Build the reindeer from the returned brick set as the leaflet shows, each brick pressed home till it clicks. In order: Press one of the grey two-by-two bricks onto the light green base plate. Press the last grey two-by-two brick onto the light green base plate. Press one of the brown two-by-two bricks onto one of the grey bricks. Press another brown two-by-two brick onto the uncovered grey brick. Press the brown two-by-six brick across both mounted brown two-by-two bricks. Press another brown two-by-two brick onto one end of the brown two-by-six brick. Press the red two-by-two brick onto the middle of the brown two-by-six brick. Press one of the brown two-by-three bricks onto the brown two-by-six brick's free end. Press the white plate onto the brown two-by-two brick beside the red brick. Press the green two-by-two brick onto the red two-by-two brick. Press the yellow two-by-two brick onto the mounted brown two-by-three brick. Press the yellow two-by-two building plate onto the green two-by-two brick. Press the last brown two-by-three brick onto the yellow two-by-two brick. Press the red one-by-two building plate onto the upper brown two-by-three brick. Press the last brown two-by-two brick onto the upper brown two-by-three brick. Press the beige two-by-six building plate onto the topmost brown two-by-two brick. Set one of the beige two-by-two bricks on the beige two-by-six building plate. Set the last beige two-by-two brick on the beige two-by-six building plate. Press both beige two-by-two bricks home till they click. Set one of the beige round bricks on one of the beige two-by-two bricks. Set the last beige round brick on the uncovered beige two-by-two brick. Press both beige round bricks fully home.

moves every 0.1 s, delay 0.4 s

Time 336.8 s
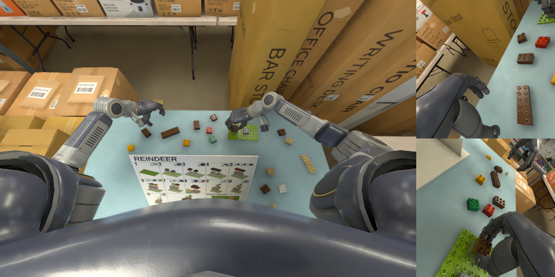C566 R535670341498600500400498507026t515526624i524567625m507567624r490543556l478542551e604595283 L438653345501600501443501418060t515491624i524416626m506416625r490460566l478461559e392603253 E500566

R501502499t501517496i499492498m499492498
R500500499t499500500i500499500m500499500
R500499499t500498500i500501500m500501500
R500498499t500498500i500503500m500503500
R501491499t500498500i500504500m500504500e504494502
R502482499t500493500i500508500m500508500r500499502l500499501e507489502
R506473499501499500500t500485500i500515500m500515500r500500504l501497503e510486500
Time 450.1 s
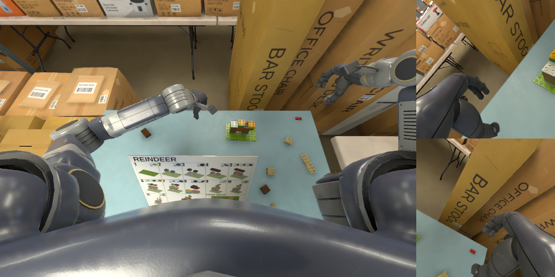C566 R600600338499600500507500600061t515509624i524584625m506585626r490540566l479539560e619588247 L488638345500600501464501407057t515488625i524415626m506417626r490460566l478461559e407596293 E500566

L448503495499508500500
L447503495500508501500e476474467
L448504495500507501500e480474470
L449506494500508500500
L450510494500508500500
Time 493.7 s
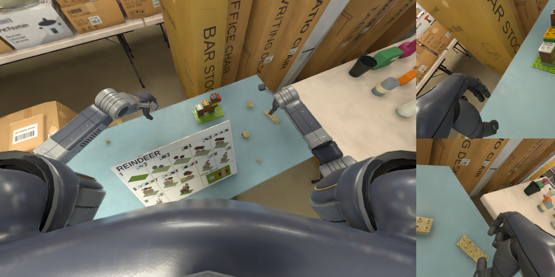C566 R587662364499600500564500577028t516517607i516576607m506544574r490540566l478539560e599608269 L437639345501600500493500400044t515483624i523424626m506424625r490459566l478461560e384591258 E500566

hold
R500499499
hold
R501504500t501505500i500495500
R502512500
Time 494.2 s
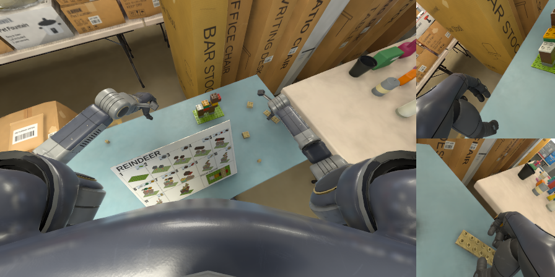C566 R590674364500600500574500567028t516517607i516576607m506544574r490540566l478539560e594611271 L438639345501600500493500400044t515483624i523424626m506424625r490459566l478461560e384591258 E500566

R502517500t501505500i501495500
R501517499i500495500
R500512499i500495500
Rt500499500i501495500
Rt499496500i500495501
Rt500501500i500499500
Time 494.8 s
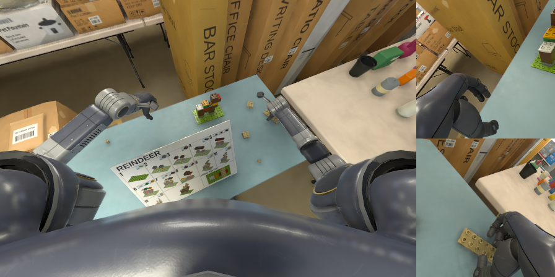C566 R590677364500600500574500567022t517521607i517572607m506544574r490540566l478539560e593612271 L438639345501600500493500400044t515483624i523424626m506424625r490459566l478461560e384591258 E500566

Rt500505499i500499499m500500498r500500498l501500498
Rt501508498i501497498m500500497r500500497
Rm500500497l501500497
Rt501506498i501494498m500500497r500500497
Ri501493498m500500497r500500497l501500498
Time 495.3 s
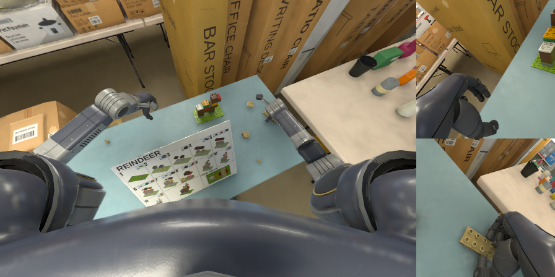C566 R591681364500600500574500567019t517521607i517565608m506544574r490540566l478539560e592612272 L438639345501600500493500400044t515483624i523424626m506424625r490459566l478461560e384591258 E500566

Rm500500497l501500498
Rm500500497r500500497l500500498
hold
Rm500500497r500501497l500500498
R501495499
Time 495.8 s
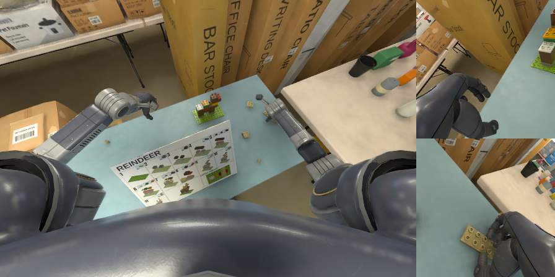C566 R590681364500600500574500567016t517525607i518567607m506544569r490540561l479539556e592612272 L438639345501600500493500400044t515483624i523424626m506424625r490459566l478461560e384591258 E500566

R501485499m500500497r500501498l500501498e505496500
R500472499500501500500e508494500
R499461500500502500500e509493501
R493455500500503500500m500501499r499501499l500501499e507493506
R484454501500504500500e504492512
R473459502500505500500e498492520
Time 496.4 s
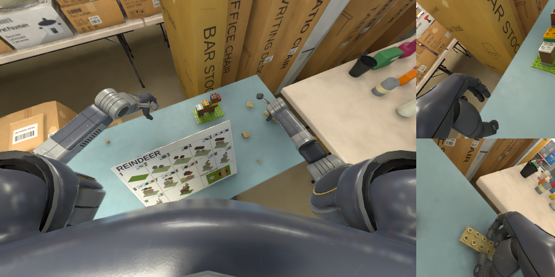C566 R591679364500600500574500567016t518525607i518567608m506544565r490541558l479540553e593612271 L438640345501600500493500400044t515483624i523424626m506424625r490459566l478461560e384591258 E500566

R463466503500506500500r500502499l500501499e492492526
R456474504500506500500e486493530
R453479504500505500500e481493532
R452482504499505500500e477492532
R452484504499505500500e473490533
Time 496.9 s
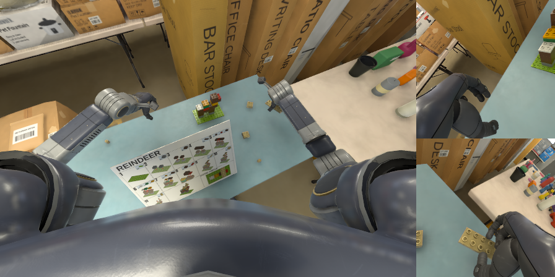C566 R584656365500600501579500562016t518525607i518567608m506545563r490542556l478541551e595608276 L437639345501600500493500400044t515483624i523424626m506424625r490459566l478461560e384591258 E500566

R451485504500505500500e470489531
R450486505500505500500e467488530
R450487505500506501500e463488528
R450489504500505501500e460487525
R450490504500505500500e458485522
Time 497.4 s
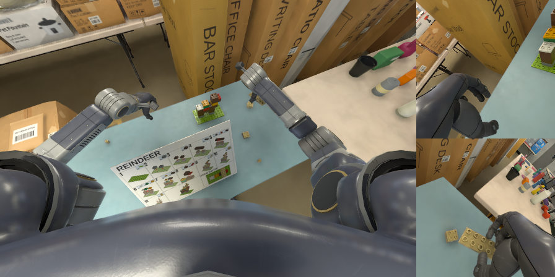C566 R558644367500600500585500553016t518525607i518567608m506545563r490543556l478542550e584604292 L438639345501600500493500400044t515483624i523424626m506424625r490459566l478461560e384591258 E500566

R450492504500505500500e455483519
R452496504500505500500e454484514
R456502504501504501500e456486509
R467509502501504501500e465490504
R483514501500503500500
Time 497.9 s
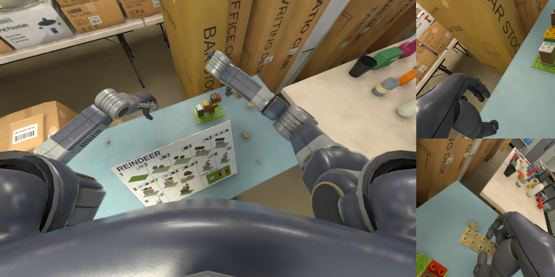C566 R532638370500600500589500545016t518525607i518567608m506545563r490543556l478542550e563597307 L438640345501600500493500400044t515483624i523424626m506424625r490459566l478461560e385591258 E500566

R494513500
hold
hold
hold
hold
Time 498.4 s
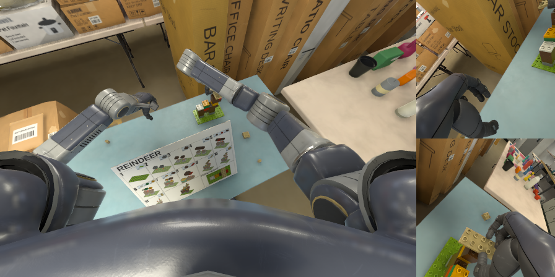C566 R509641372500600500593500536016t518525607i518567608m506545563r490543556l478542550e543591311 L438640345501600500493500400044t515483624i523424626m506424625r490459566l478461560e385591258 E500566

hold
hold
hold
hold
R503502498500500502500
R504503497500499504500
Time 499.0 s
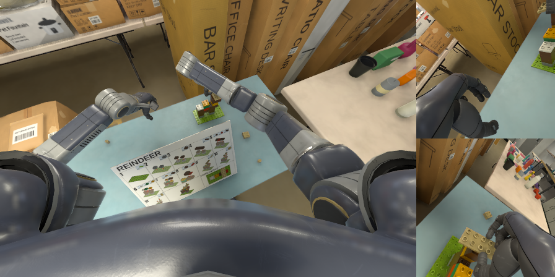C566 R508642373500600500593500537016t518525607i518567608m506545563r490543556l478542550e542591311 L438640345501600500493500400044t515483624i523424626m506424625r490459566l478461560e385591257 E500566

R503504497500499504500
R501504498
R501503499500500500500
R500502499
R501502499t499505498i501492496
hold
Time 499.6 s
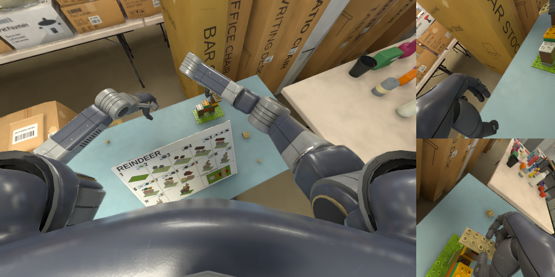C566 R509643372496600500593504537016t518525607i518567608m506545563r490543556l478542550e545593310 L438640345501600500493500400044t515483624i523424626m506424625r490459566l478461560e385591258 E500566

R502502498
hold
hold
Rt500502499i501496498
Rt500500501i500499500
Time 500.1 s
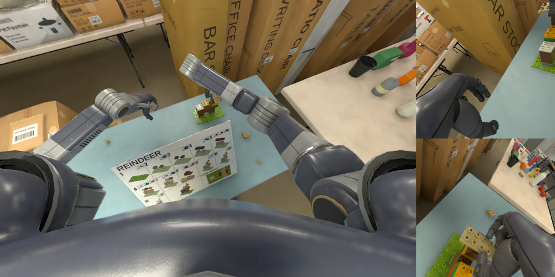C566 R509645372496600500593504538016t518525607i517567608m506545563r490543556l478542550e545593310 L438640345501600500493500400044t515483624i523424626m506424625r490459566l478461560e385591258 E500566

Rt500498500i500501500
Rt499497500i499503500
Rt499495500i499505500
Rt499492501i499509500m500499503r500499502l500499501
Rt498488508i498515510m500500506r500496504l501497503
Rt499487515i499514517m500500506r500499505l501498504
Rt500489515m500500506r500499503l501499506
Rt499494508i500503506m500499505r500500506l501500505
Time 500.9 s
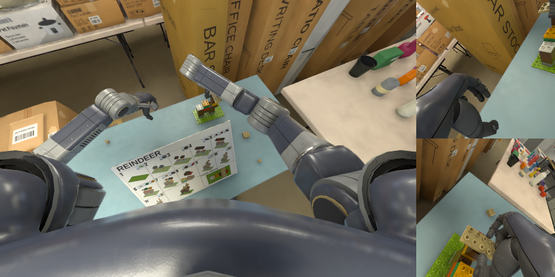C566 R509645372496600500593504537021t517522607i517570608m506545563r490543556l478542550e545593310 L438640345501600500493500400044t515483624i523424626m506424625r490459566l478461560e385591258 E500566

Ri500502501m500499504
Rr500499504l500500502
R501499499t500499500r500500502l500500502
hold
hold
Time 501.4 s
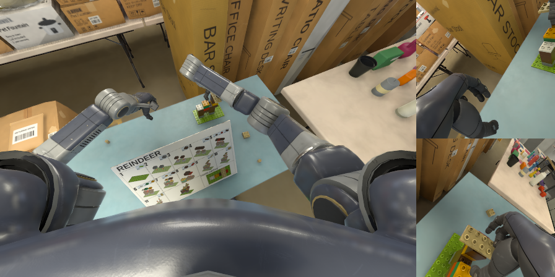C566 R509645372496600500593504537046t516505623i515587624m506544572r490541562l479540557e545593310 L438640345501600500493500400044t515483624i523424626m506424625r490459566l478461560e385591258 E500566

hold
R501493499
R501483499
R507479502
R518483506500500498500
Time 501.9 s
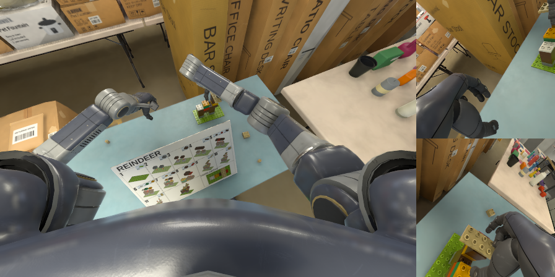C566 R509645372496600500593504537047t515504623i515589624m506543574r490540566l479539560e545593310 L438640345501600500493500400044t515483624i523424626m506424625r490459566l478461560e385591258 E500566

R524491509500500497500
R523499509501500498500
R516503506501500498500
R507504501
R501503499
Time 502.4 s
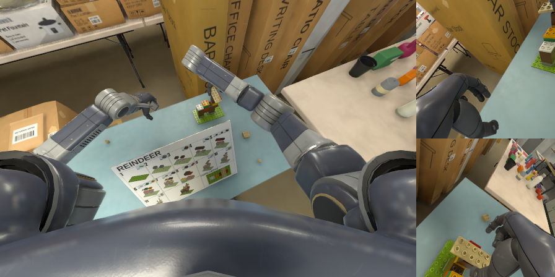C566 R514637374498600500593502537047t515504623i515589624m506543574r490540566l479539560e547591311 L438640345501600500493500400044t515483624i523424626m506424625r490459566l478461560e385591258 E500566

hold
R501503498
R501508497
R501510496
R501513494t500499501
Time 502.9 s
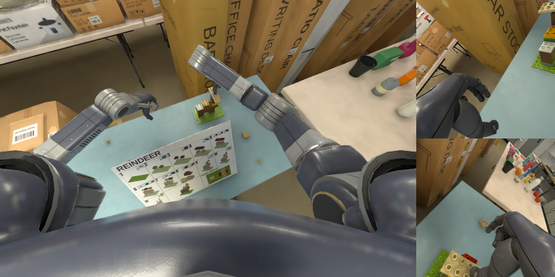C566 R519639376500600500593500537047t515504623i515589624m506543574r490540566l479539560e550592311 L438640345501600500493500400044t515483624i523424626m506424625r490459566l478461560e385591257 E500566

R501516493
R500518492t498498501
R499519492t497497501
R499519492
R499517494t496495500
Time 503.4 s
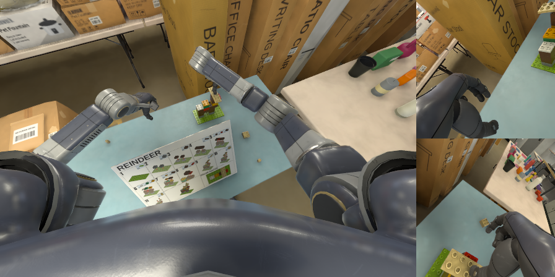C566 R519640377498600501593501537046t517506623i515589624m506543574r490540566l479539560e550593311 L438640345501600500493501400044t515483624i523424626m506424625r490459566l478461560e385592259 E500566

R500512498t496493500
R501507500t496492500
R500504500t496493500
R500502499t497493500
R500502498t499495500e499496502
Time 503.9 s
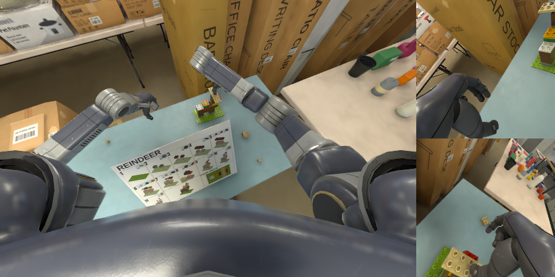C566 R518640376496600501593503537044t517507624i515589624m506543574r490540566l479539560e551593311 L438640346501600500493500400044t515483624i523424626m506424625r490459566l478461560e385592259 E500566

hold
Rt500499500
hold
R501501498t502502500i500493489
R501497498t502503500i501488483
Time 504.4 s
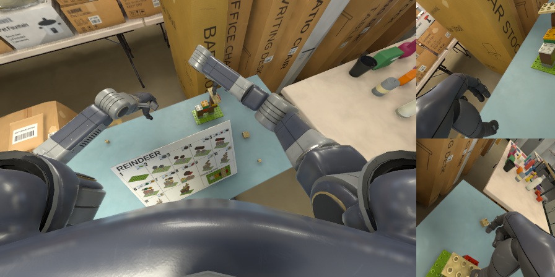C566 R518639376499600500593501537050t513501624i515589624m506543574r490540566l479539560e550591311 L438639345501600500493500400044t515483624i523424626m506424625r490459566l478461560e385591258 E500566

R499493497i501490485
R497490497t501510500i500499503l500500499
R493490495t501514494i500500506m500500498r500500498l500500498
R488493492t500502495i500500498m500500501r500499500l500499500
R483498490500501500500t500502489i500500492r500500501
R481502489t500504487i500500494r500500501
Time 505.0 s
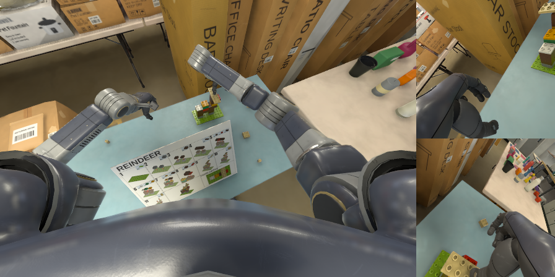C566 R518638376500600500593500537044t514502624i516578611m506543574r490540566l479539560e550591311 L438639345501600500493500400044t515483624i523424626m506424625r490459566l478461560e385591258 E500566

R485507491t501508492i500499500l501500500
R493513495t500510500i501490497m500500497r500500498l501501498
R499515498t500501497i500499499m500501500r499500500l500501500
R502514498t500504496i501494497m500500499r500500499l500500499
R502511498t500497496i499504501m500500501r500500501l500500501
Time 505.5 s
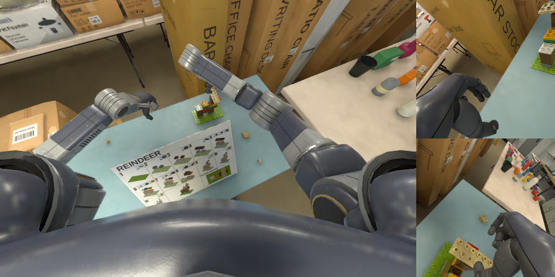C566 R512636373500600500593500537034t515512616i516578609m506543574r490540566l478539559e545590312 L438639345501600500493500400044t515483624i523424626m506424625r490459566l478461560e385591258 E500566

R501509499
R500506499m500500501
R501502499i500502500
hold
hold
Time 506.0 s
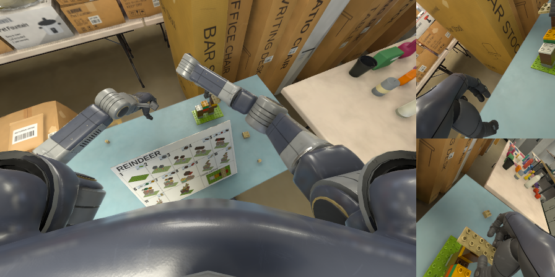C566 R508643371500600500593500536022t516521607i517572606m506543573r490540565l479539559e543593310 L438639345501600500493500400044t515483624i523424626m506424625r490459566l478461560e385591258 E500566

hold
Rt501506499i500495500
hold
Rt501505500
Ri500495500
Ri501495500
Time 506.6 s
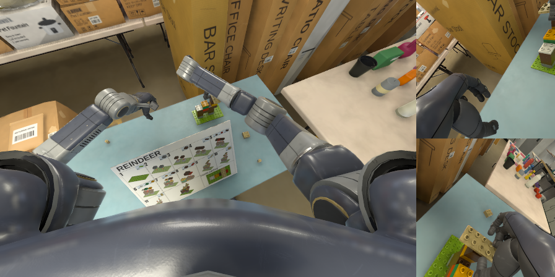C566 R508645371500600500593500537027t516518607i516576607m506543574r490540566l479539559e543593309 L438639345501600500493500400044t515483624i523424626m506424625r490459566l478461560e385591258 E500566

Rt500499500i501495500
Rt499495500i500495500
Rt500500499i500499499
Rt500504499i500498499m500500498r500500498l500500499
Rt501509498i501496498m500500497r500500497l501500497
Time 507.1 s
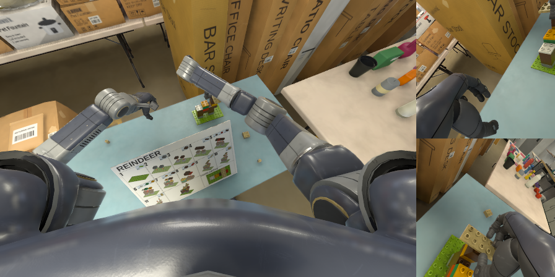C566 R508645371500600500593500537017t517524607i517568608m506543574r490540566l479539559e543593309 L438639345501600500493500400044t515483624i523424626m506424625r490459566l478461560e385591258 E500566

Rt500505499i500497499m500500497
R501500499m500500497r500500497
Ri501495498m500500497r500500497l500500498
Rt500504498i501494498m500500497l500500498
Rt500504498m500500497r500500497l500501498
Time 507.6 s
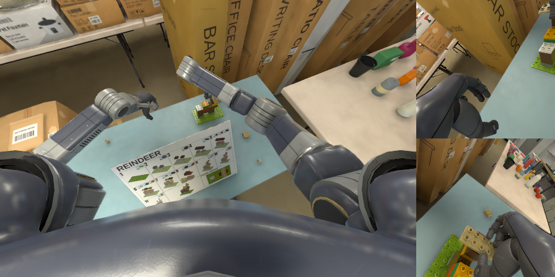C566 R508645371500600500593500537016t517524606i518566607m506544572r490540564l479539557e543593309 L438639345501600500493500400044t515483624i523424626m506424625r490459566l478461560e385591258 E500566

hold
Rm500500497r500501497l501501498
hold
Rm500500497l500501498
hold
Rm500501498r500501499
R501499499
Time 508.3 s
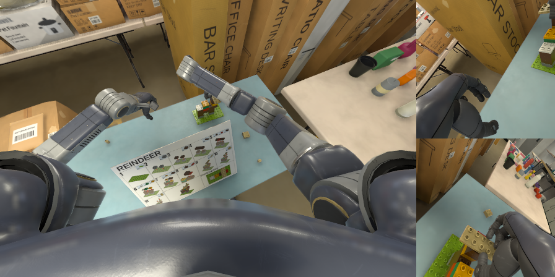C566 R508645371500600500593500537016t517525607i517567607m506544567r490540559l479540554e542593310 L438639345501600500493500400044t515483624i523424626m506424625r490459566l478461560e385591258 E500566

R501497499
R501495499r499501499l500501499
R501494499
R501495499
hold
hold
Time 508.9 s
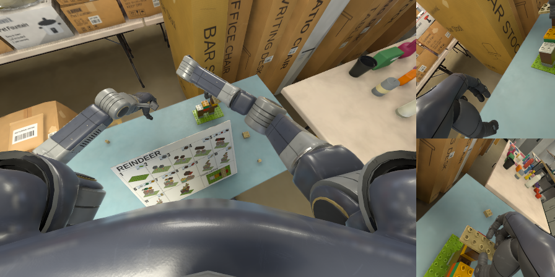C566 R508644371500600500593500537016t517525607i517567608m506545563r490541557l478541552e542593310 L438639345501600500493500400044t515483624i523424626m506424625r490459566l478461560e385591258 E500566

hold
R502501498501501500500
R502503498502501500500
R502502498502500500500
R502499499
R501500499
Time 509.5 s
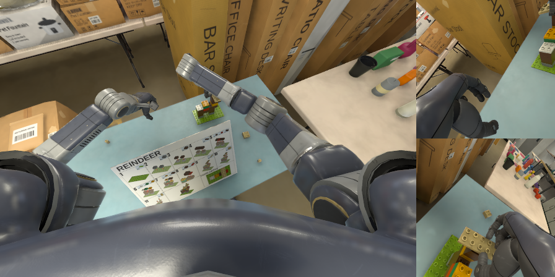C566 R508643371500600500593500537016t517525607i517567608m506545563r490542556l478542551e543592310 L438639345501600500493500400044t515483624i523424626m506424625r490459566l478461560e385591258 E500566

R500501499
R501502498
R501502498
hold
hold
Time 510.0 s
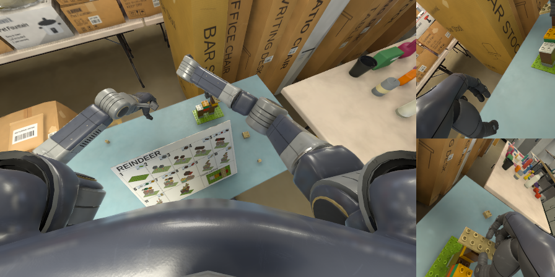C566 R509644371500600502593499536016t517525607i517567608m506545563r490542556l478542551e543593309 L438639345501600500493500400044t515483624i523424626m506424625r490459566l478461560e385591258 E500566

R501499499501500501500
R501498499502500502500
R501498499502500501500
R501499499
R501500499
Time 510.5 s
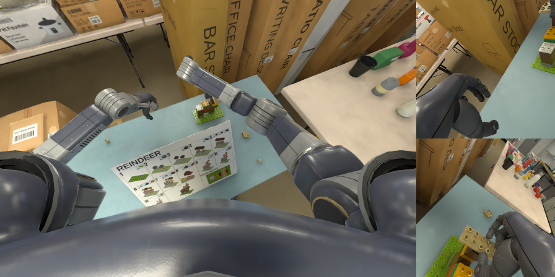C566 R509644371500600503593499536016t517525607i517567608m506545563r490542556l478542551e543594309 L438639345501600500493500400044t515483624i523424626m506424625r490459566l478461560e385591258 E500566

R501501499
R501502498
R501502498
hold
hold
